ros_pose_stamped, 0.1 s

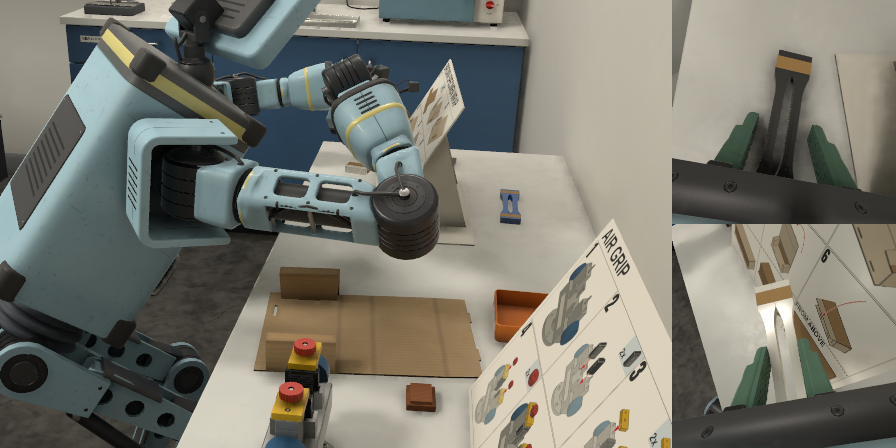R 465 -98 160, 46 45 -77, 70 -71 0, 29. L 754 246 22, 47 -41 -78, -66 -75 0, 52. Base. Camera -200 -1457 640, 37 84 -39, 92 -39 2
right_pose: {position: {x: 0.4654, y: -0.0985, z: 0.1599}, orientation: {x: -0.870, y: -0.356, z: -0.316, w: 0.130}}
right_gripper: {position: 0.0292}
left_pose: {position: {x: 0.7539, y: 0.2463, z: 0.0219}, orientation: {x: 0.883, y: -0.332, z: 0.311, w: 0.115}}
left_gripper: {position: 0.0522}
base: {forward: 0.0000, left: 0.0000, turn_left: 0.000}

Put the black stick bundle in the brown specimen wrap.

right_pose: {position: {x: 0.4651, y: -0.0982, z: 0.1601}, orientation: {x: -0.870, y: -0.356, z: -0.316, w: 0.131}}
right_gripper: {position: 0.0002}
left_pose: {position: {x: 0.7586, y: 0.2421, z: 0.0211}, orientation: {x: 0.885, y: -0.333, z: 0.306, w: 0.111}}
base: {forward: -0.0001, left: 0.0000, turn_left: 0.000}
